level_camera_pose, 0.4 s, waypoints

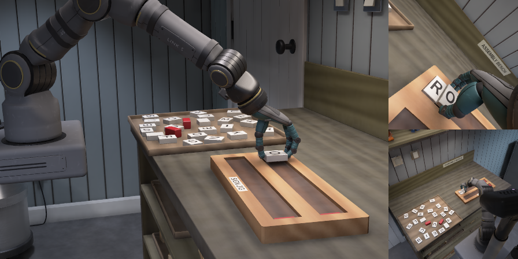R 167 322 1141, 0 100 0, 99 0 16, 42, tips 13 11 104, 18 65 105, 3 66 105. Base. Camera 369, -1 23 97, 100 3 0
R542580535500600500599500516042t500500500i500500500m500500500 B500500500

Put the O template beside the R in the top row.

R542582535500600500599500516042t500499500i500501500m500501500
